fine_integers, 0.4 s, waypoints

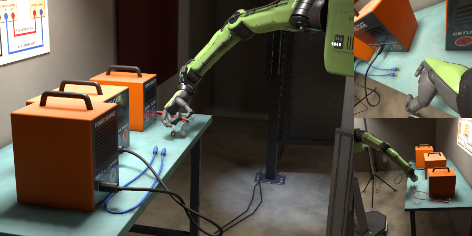R 267 -571 74, 27 80 -53, 67 -55 -50, 36, tips 15 11 112, 15 82 113, 6 43 74, -10 40 66. Base. Camera 1367 856 588, -59 -77 -27, -80 60 1
26714,-57138,7433,-21163,-6803,-7302,3650,1532,1128,11232,1494,8216,11350,595,4339,7404,-996,4027,6562,0,0,0

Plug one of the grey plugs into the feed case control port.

19449,-60870,5393,-22375,-8967,-6044,3660,1510,1180,11283,1487,8202,11346,593,4338,7395,-1020,4046,6549,-2,0,-3
